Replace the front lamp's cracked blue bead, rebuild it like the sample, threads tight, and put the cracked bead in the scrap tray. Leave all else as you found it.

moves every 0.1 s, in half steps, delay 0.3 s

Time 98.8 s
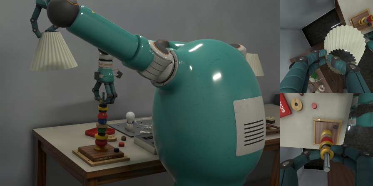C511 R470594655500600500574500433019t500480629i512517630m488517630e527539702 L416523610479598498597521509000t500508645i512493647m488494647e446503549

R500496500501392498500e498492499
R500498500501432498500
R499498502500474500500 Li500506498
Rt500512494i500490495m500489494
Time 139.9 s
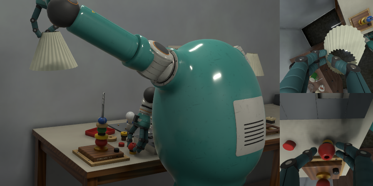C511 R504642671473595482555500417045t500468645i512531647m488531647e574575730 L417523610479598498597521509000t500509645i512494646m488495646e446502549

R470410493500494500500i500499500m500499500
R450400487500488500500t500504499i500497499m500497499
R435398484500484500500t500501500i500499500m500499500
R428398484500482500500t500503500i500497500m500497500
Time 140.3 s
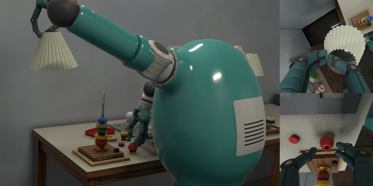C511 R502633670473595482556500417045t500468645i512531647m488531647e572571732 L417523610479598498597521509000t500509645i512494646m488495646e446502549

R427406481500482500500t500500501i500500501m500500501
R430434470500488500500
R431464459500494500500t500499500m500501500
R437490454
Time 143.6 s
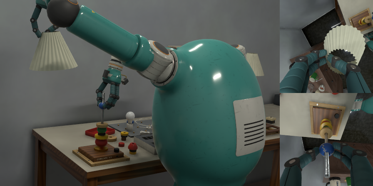C511 R470594655476595478569500427029t500476645i512522646m488522646e539546717 L416523610479598498597521509000t500509645i512494646m488495646e446502549

R501436516500504500500
R498446533500512500500
R494472562500520500500
R492498584500524500500
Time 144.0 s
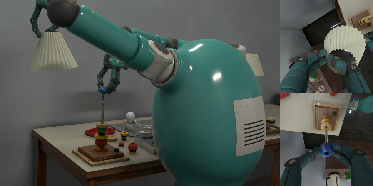C511 R470577656476595478569500427029t500476645i512522646m488522646e539537717 L416523610479598498597521509000t500509645i512494646m488494646e446502549

R492520584500524500500
R493532570500524500500
R495538554500526500500
R495542546500530500500
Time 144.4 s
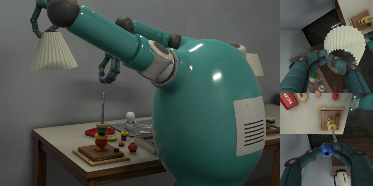C511 R469570668474595481559500419029t500476645i512522646m488522646e543534721 L416523610479598498597521509000t500509645i512494647m488494646e446502549

R494556555500534500500
R493574570500536500500e526530519
R493584577500538500500
R492586581502540501500
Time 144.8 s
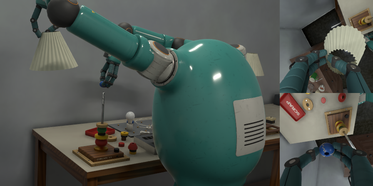C511 R468578681470595486542500409029t500476645i512522646m488522646e548538725 L417523610479598498597521509000t500509645i512494647m488494646e446502549

R492588581502540501500
R492584578500540500500
R493572567499538502500
R493558552499536502500
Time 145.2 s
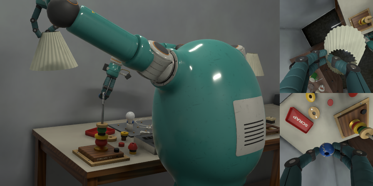C511 R466595697468595496514500401029t500476645i512522646m488522646e553546729 L416523610479598498597521509000t500509645i512494647m488494646e446503549

R496546542500532500500
R497542538502528501500
R495554544502516501500
R492568554500506500500
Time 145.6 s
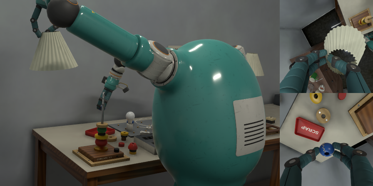C511 R465611712468595504485499401029t500476645i512522646m488522646e556554729 L417523610479598498597521509000t500509645i512494647m488494646e446503549

R493572557
R495568551
R497556540
R499540529
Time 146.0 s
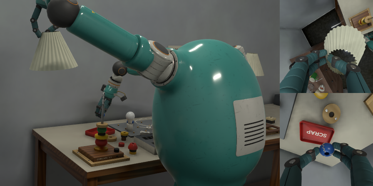C511 R464623722469595509472500404029t500476645i512522646m488522646e556560728 L417523610479598498597521509000t500509645i512494647m488494646e446503549

R499522514
hold
hold
hold
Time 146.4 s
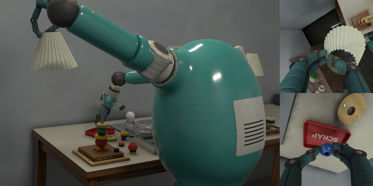C511 R463636731469595509472500404029t500476645i512522646m488522646e555566725 L417523610479598498597521509000t500509645i512494647m488494646e446503549

R500502500
R500506497
R500510497
R500510497
R502512497
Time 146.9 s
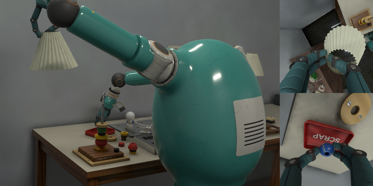C511 R463637732469594509472500404029t500476645i512522646m488522646e555567725 L417523610479598498597521509000t500509645i512494647m488494646e446503549

R502512497
R501512496
R500510497
R501510498
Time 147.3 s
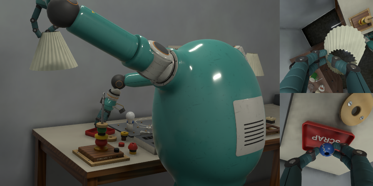C511 R463639731469594509472500404029t500476645i512522646m488522646e555568725 L416523610479598498597521509000t500509645i512494647m488494646e446503549

R501510498
R501510498
R501510498
R500508500e498496499
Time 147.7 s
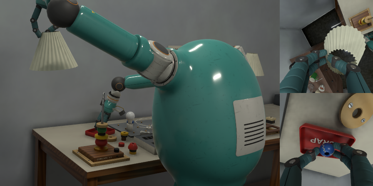C511 R464641731469594509472500404029t500476645i512522646m488522646e555569724 L416523610479598498597521509000t500509645i512494647m488494646e446503549

R500508500
R499504502
R501508498
R500506500
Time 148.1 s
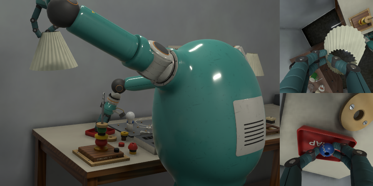C511 R464644730469595509472500404029t500476645i512522646m488522646e554570723 L417523610479598498597521509000t500509645i512494647m488494646e446503549

R500500500
hold
hold
hold
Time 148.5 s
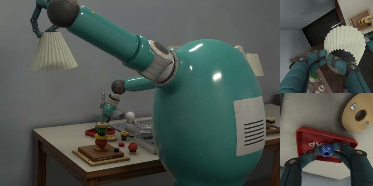C511 R464645730468594509472500404029t500476645i512522646m488522646e554570723 L417523610479598498597521509000t500509645i512494647m488494646e446502549

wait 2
Ri500495500
Rt500505499i500498500m500497500
Rt500499500i500500499m500501500
Rt500498500i500502500m500502500
Rt500497500i500503500m500503500
Rt500496500i500504500m500504500
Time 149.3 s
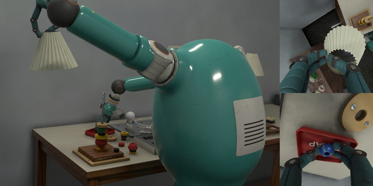C511 R464644730469594509472500404029t500476646i512522647m488523647e554570723 L417523610479598498597521509000t500509645i512494647m488494646e446502549

Rt500496500i500506500m500504500
Ri500506500
Ri500506501m500502500
hold
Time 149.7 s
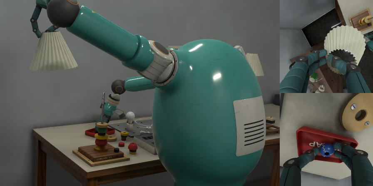C511 R464644730469594509472500404035t500473646i512524646m488526647e554570723 L416523610479598498597521509000t500509645i512494647m488494646e446502549

hold
R500488500
R500468500
R500444500i500499500
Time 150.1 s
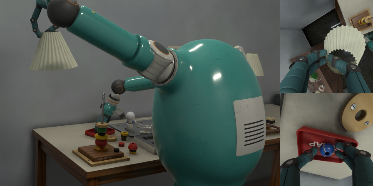C511 R464644730469594509472500404042t500470646i512530647m488529647e554570723 L417523610479598498597521509000t500509645i512494647m488494646e446502549

R502424501
R504420505i500498500
R509424514
R523448532500502500500
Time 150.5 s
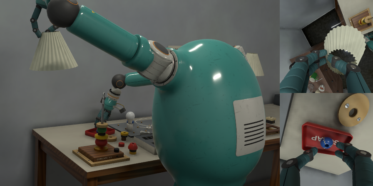C511 R464636730468594509472500404043t500470646i512531647m488529647e555567725 L416523610479598498597521509000t500509645i512494647m488494646e446502549

R540472557500506500500
R556492579498510499500
R565496593498510499500e557488527
R569496601500510500500e558486526
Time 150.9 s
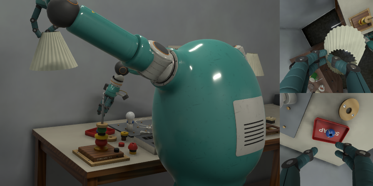C511 R467622735468594510471500404042t500470646i512530647m488529647e559559730 L416523610479598498597521509000t500509645i512494647m488494646e446502549

R568494603500512500500e556490522
R569496601500512500500e550494517
R569496598500510500500e543492512
R560506587500508500500
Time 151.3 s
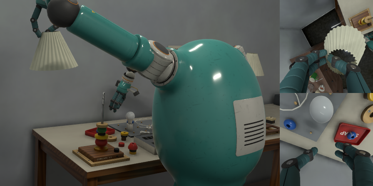C511 R480621753469595511465500406042t500470646i512529647m488529647e571557736 L417523610479598498597521509000t500509645i512494647m488494646e446502549

R548526570500508500500
R529542544
R513550522
R501550506
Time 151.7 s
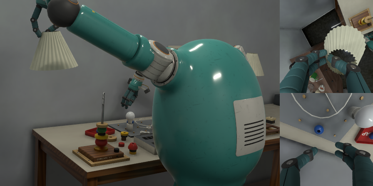C511 R494621774470595513458499409042t500470646i512529647m488529647e580556738 L417523610479598499597521509000t500509645i512494647m488494646e446502548

R500546500
R500530500
R500514500
hold
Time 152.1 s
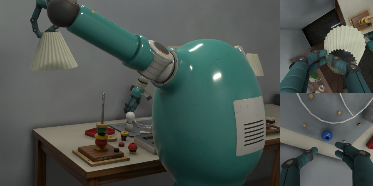C511 R498632780471595514456499410042t500470646i512529647m488529647e580561737 L416523610479598498597521509000t500509645i512494647m488494646e446502549

hold
R501502498
R508512493
R514524488
R510532490
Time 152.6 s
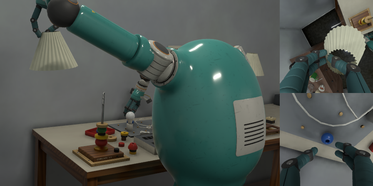C511 R498635780471595514456500410042t500470646i512529647m488529647e579563736 L417523610479598498597521509000t500509645i512494647m488494646e446502549

R504532495
R500528497
R500518500
R500510500
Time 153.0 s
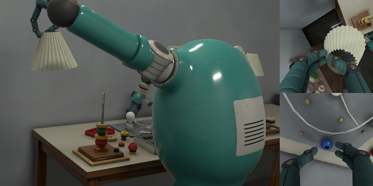C511 R500638778471595514456500410042t500470646i512529647m488529647e581565736 L416523610479598498597521509000t500509645i512494647m488494646e446502549

hold
hold
Rt500505500i500495500m500495500
Ri500494500
